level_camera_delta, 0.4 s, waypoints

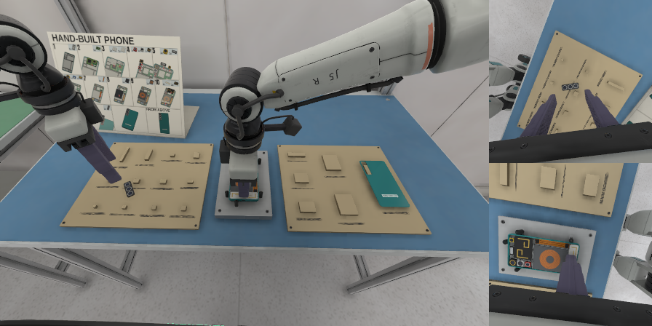R -2 412 259, -1 100 0, -2 0 -100, 0. L -314 356 293, 0 100 0, -54 0 84, 63. Base. Head 2 50. Camera 454, 0 76 65, 100 0 0

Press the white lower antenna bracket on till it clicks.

R500512500500500500500 L500500500 B500500500
